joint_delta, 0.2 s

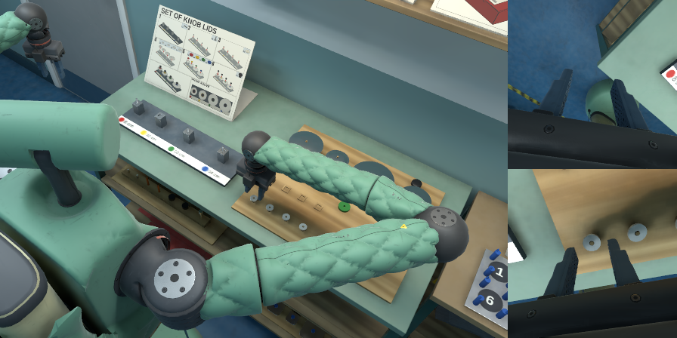R joints 97 47 -105 135 86 -79 88, 523 -121 57, 0 0 -100, 0 -100 0, 38. L joints 106 105 -94 123 93 -102 46, 450 663 183, 0 0 -100, 48 -88 0, 48. Torso joints 590. Base. Camera -149 -531 1124, 54 34 -77, 57 -82 4

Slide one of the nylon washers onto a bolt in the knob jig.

R499500499500498501500500 B500500500
